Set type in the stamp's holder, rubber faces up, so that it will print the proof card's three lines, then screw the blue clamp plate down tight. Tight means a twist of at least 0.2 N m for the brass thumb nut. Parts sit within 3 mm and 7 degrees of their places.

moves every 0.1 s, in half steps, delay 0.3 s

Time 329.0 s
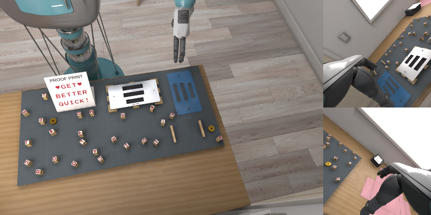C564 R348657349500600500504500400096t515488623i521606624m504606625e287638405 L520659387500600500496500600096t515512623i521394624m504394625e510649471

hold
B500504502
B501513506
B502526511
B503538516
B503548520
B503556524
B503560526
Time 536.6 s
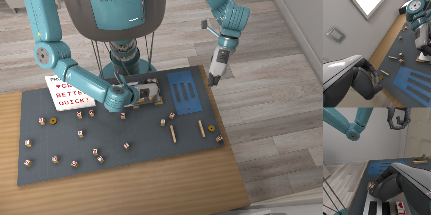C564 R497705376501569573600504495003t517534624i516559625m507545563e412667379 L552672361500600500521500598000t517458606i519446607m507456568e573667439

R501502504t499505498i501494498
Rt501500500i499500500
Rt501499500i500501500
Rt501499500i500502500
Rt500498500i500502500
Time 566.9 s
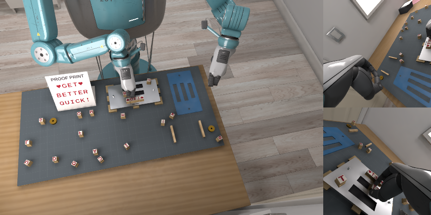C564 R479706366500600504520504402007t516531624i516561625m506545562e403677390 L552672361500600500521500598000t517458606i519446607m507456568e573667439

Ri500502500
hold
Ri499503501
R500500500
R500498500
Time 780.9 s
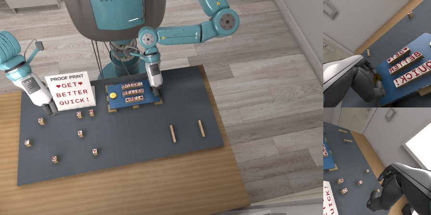C564 R420672332500600500561500420022t517522606i517572607m506544574e343624390 L501708371500600500461500592010t517471606i518436608m506455563e563654410

L500506500
L500506500
L500506500
L500506500
L500500500
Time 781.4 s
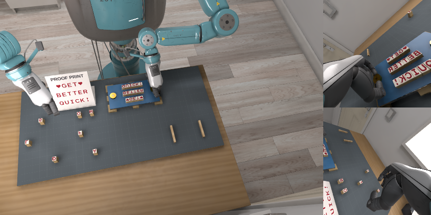C564 R420672332500600500561500420022t517522606i517572607m506544574e343624390 L501709371500600500461500592010t517471606i518436608m506455563e563655411

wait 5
Li501506498
Lt500498499i500502499
Lt500501500i500499500
hold
Lt500503500i500498500
Lt500503500i500498500
Lt500503500i500497500
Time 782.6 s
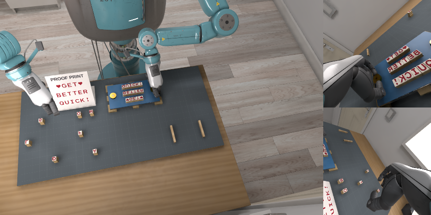C564 R420672332500600500561500420022t517522606i517572607m506544574e343624390 L501710371500600500461500592011t517471606i518435608m506455563e563655411

Lm500501502
Lm500501506
L497500506i499499500m500502507
L494500511m500501507
L478500513m500500505
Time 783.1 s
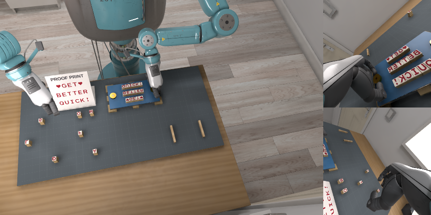C564 R420672332500600500561500420022t517522606i517572607m506544574e343624390 L501710371500600500461500592016t517475606i518431608m506456564e563655411

L458502510
L470502484m500499502
L503500454i501504498
L529498466i500501499e520482499
L538500503e534486515
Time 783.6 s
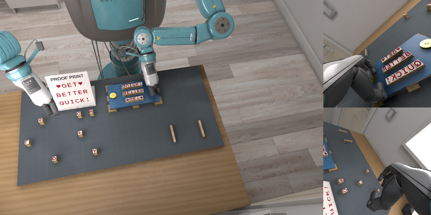C564 R420672332500600500561500420022t517522606i517572607m506544574e343624390 L496710372500600500462500592017t517475606i517429608m506457573e559657410

L544500518m500500501e541488524
L555500508e545484527
L536502519t497498499e529494522
L500500542e504510515
L471500532e480516497
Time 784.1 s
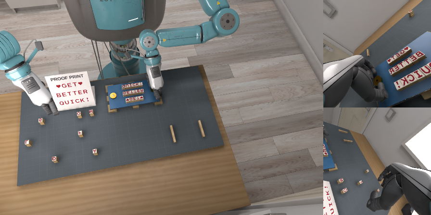C564 R420672332500600500561500420022t517522606i517572607m506544574e343624390 L503710369500600501462499592019t519477607i517431607m506456574e563654411

L462500497e467512479
L456502482e456512471
L442502494i500502500e449516472
L464500483i500504500
L503500454i501505499
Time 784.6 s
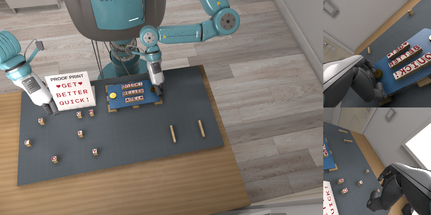C564 R420672332500600500561500420022t517522606i517572607m506544574e343624390 L502710373500600500461500592018t517475606i517428608m506456574e564655412

L531500464i500501500
L538500503
L544500518
L555500508e545480525
L538500520
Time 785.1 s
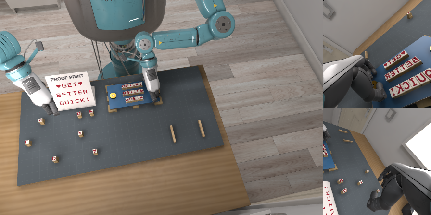C564 R420672331500600500561500420022t517522606i517572607m506544574e343624390 L499710367500600500461499592016t517475606i517432608m506456574e559656409

L502500543
L471502534
L460500496
L456502482
L444500494e450512470
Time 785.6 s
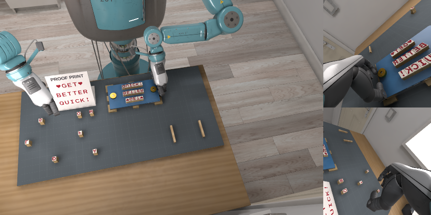C564 R420672332500600500561500420022t517522606i517572607m506544574e343624390 L505710375500600500461500592016t517475606i517431608m506456574e567654414

L464500483e469500475
L503500454i501504498e494486485
L531500464i500501499
L538500503
L544500518
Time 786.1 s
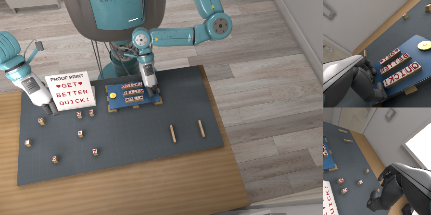C564 R420672332500600500561500420022t517522606i517572607m506544574e343624390 L496710370500600500461500592017t517475606i517431608m506456574e558657409

L555502508
L538502520
L502500543e506506511
L471500532e481512491
L460500494e465510477
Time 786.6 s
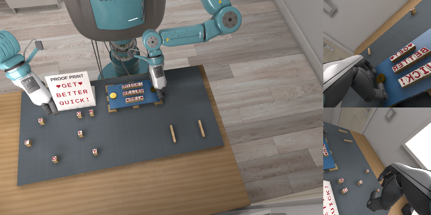C564 R420672332500600500561500420022t517522606i517572607m506544574e343624390 L506710370500600500461500592018t518477607i517431607m506456574e566654413

L456502484e455510473
L444500494i500502500
L464500483
L502500456i501505499
L531500466i500501500
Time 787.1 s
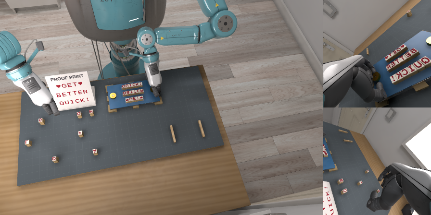C564 R420672331500600500561500420022t517522606i517572607m506544574e343624390 L499710372500600500461500592018t517475606i516427608m506456574e562656411

L536500503
L523500524
L511500520
L503502510
L499502504e501496496
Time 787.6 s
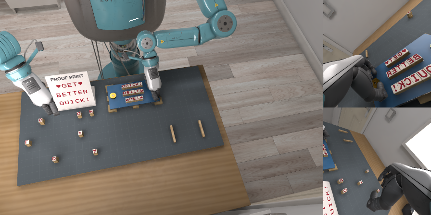C564 R420672332500600500561500420022t517522606i517572607m506544574e343624390 L500710369500600501461499592017t519476606i517431608m506456574e561656410

hold
hold
L497498506
L490498511
L472500514
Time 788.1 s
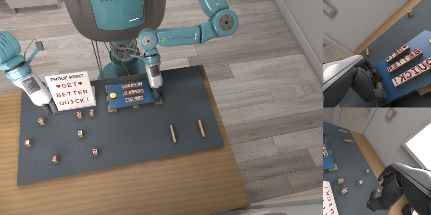C564 R420672332500600500561500420022t517522606i517572607m506544574e343624390 L501710371500600500461500592016t517475606i517431608m506456574e563656411

L458502508
L477502478
L509500453i501503498
L532500472i500501499e522482503
L539500510e536486517
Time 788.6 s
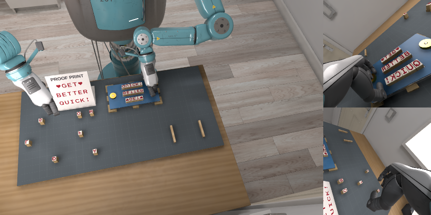C564 R420672332500600500561500420022t517522606i517572607m506544574e343624390 L496710372500600500462500592017t517475606i517430608m506456574e559658410

L546500517e543486524
L553502508
L531500523
L494500542
L468500528
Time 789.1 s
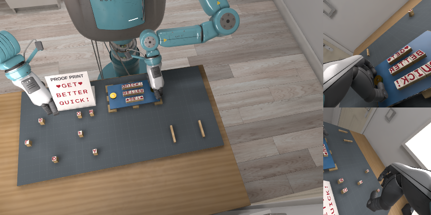C564 R420672332500600500561500420022t517522606i517572607m506544574e343624390 L504710370500600501462499592018t519477607i517431607m506456574e564655412

L459500492
L452500485e454508469
L447502492i500502500
L473500476i501504499
L509500455i501504499
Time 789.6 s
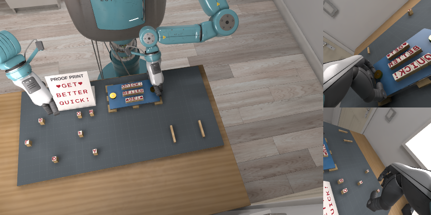C564 R420672332500600500561500420022t517522606i517572607m506544574e343624390 L501710373500600500461500592018t517475606i517428608m506456574e564657413

L532500472i500501500
L539500508
L546500517e543486524
L553500508t498499500e543480522
L531502523
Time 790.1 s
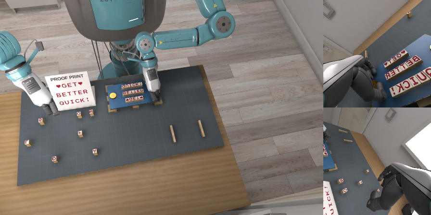C564 R420672332500600500561500420022t517522606i517572607m506544574e343624390 L500710367500600501461499592016t518475606i517432608m506456574e560656409

L494500544t498497499
L468500528t499499499
L459500490
L444502484
L425500487t501500500e444514466
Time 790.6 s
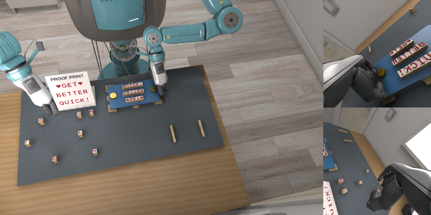C564 R420672332500600500561500420022t517522606i517572607m506544574e343624390 L505710375500600500461500592017t517475607i517429608m506456574e567655415

L442500465e462500468
L486502445i501506498e491486480
L517500466i501503499e516484500
L532500505
L546500515i500499500
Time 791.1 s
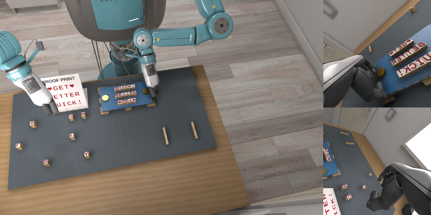C564 R420672332500600500560500420022t517522606i517572607m506544574e343624390 L498711370501600501460500591016t517475606i517432607m506456574e559658410

L549500507
L523500525i499498501
L487500549
L468500528e475514490
L461500490e464506473
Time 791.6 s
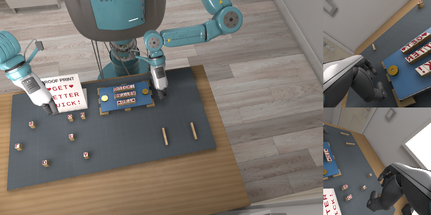C564 R420672332500600500561500420022t517522606i517572607m506544574e343624390 L507710369500600500461500592016t517475606i517432607m506456574e566654414

L454502483e454508469
L451502493
L479500475
L507498449
L521500467i500501499
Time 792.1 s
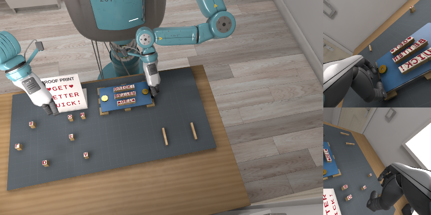C564 R420672332500600500561500420022t517522606i517572607m506544574e343624390 L497711373500600500461500592016t517475606i517431608m506456574e561657411

L527500508
L523500525
L510500518
hold
hold
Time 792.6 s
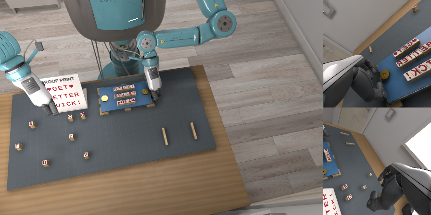C564 R420672332500600500561500420022t517522606i517572607m506544574e343624390 L501711369500600500461500592016t517475606i517431607m506456574e561656411

hold
hold
L497500506
L490500513e493500495
L472500514
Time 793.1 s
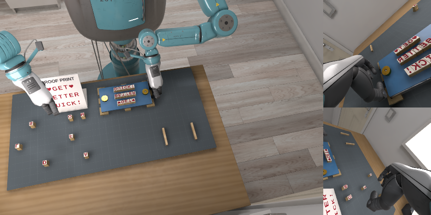C564 R420672332500600500561500420022t517522606i517572607m506544574e343624390 L501711370500600500461500592016t517475606i517431607m506456574e563657412

L459500506
L479500475
L511500449
L532500472i500500501
L539500512e536488517
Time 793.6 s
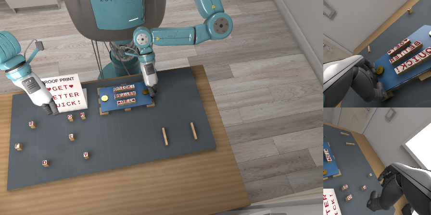C564 R420672332500600500561500420022t517522606i517572607m506544574e343624390 L496711372500600500461500592016t517475606i517431607m506456574e559658410

L548500515e543484522
L550500505e541484524
L523502525e521498519
L487500551e497514510
L465500529e475516492
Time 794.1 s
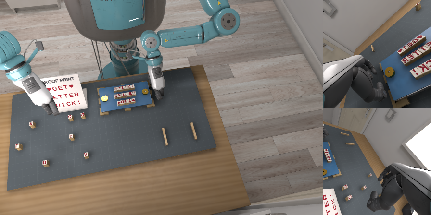C564 R420672332500600500561500420022t517522606i517572607m506544574e343624390 L505711369500600500461500592016t518475606i517431608m506456574e564655412

L461500490e463512476
L454502483e455512473
L452500493e455514475
L480498473e476500482
L507500451e501486490
